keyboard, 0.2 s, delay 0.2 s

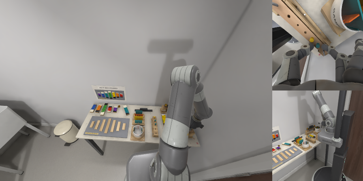R 467 810 371, 0 100 0, 76 0 65, 25, tips 0 -25 175, 30 119 161, 0 23 178, -30 120 161. Base. Camera 923, 0 67 74, 100 0 0

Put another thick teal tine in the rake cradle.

> a8 r33 w2 e1 ring 0 1 -1
